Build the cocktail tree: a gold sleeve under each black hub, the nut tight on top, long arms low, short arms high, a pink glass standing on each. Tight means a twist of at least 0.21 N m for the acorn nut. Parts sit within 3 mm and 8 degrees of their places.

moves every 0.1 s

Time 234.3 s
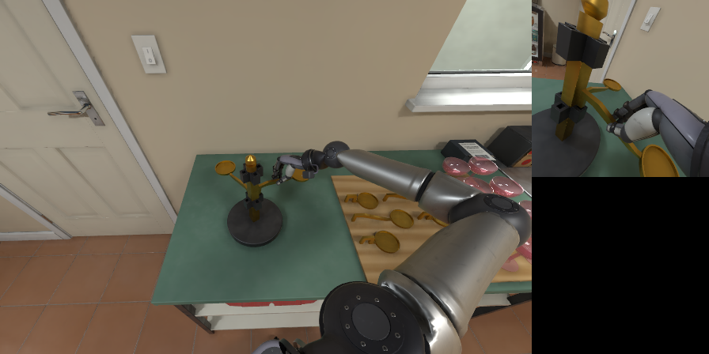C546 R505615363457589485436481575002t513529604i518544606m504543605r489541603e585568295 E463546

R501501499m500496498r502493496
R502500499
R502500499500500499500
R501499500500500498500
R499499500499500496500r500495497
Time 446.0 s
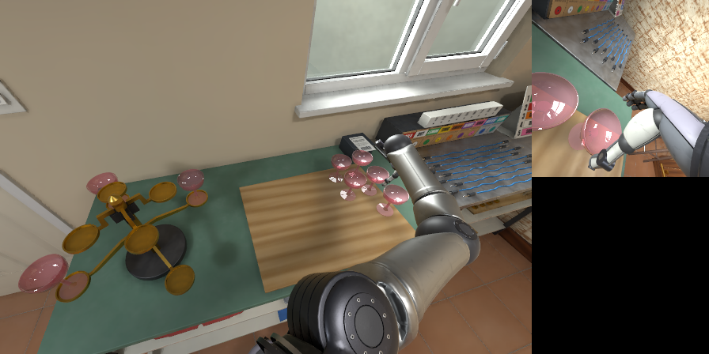C546 R614632373500600501600500502080t513483599i518596600m503597601r489597598e579585296 E450546

R499510498
R499522497499501499500
R499528497
R499526498
R499517499
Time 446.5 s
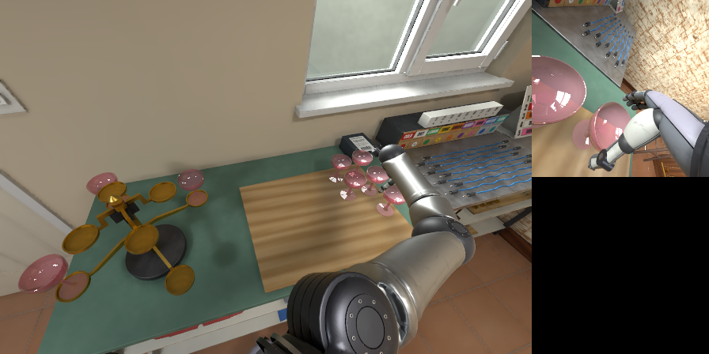C546 R614641372500600500600500501080t513483599i518596600m503597601r489597598e578586296 E450546

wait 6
R499499499
hold
hold
Rt500504503i500495503m500495503r500496503
hold
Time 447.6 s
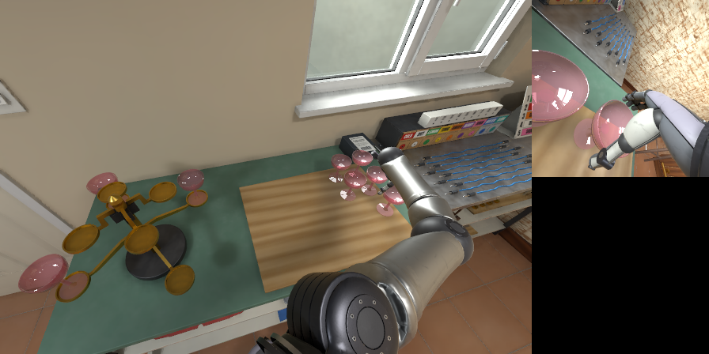C546 R614642372500600500600500501080t513484601i518594602m503594603r489595599e578587297 E450546

Rt500504502i500494503m500495503r500495503
Rt500508503i500494503m500495502r500494502
Rm500495501r500494501
Rm500495501r500495501
Rt500499500i500497501m500495500r500494500
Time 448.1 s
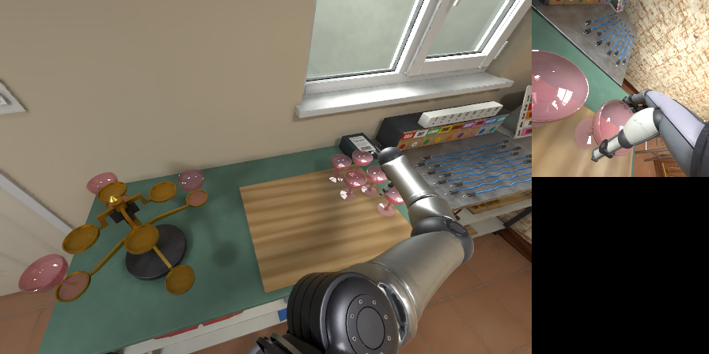C546 R614642372500600500600500501080t513491604i518588605m503587605r489587602e578587297 E450546

Ri500501499m500495500r500494500
R499499499m500496500r500495500
Ri500502499m500495500r500495500
Ri500502500m500495500r500495500
Ri500503499m500495500r500495500
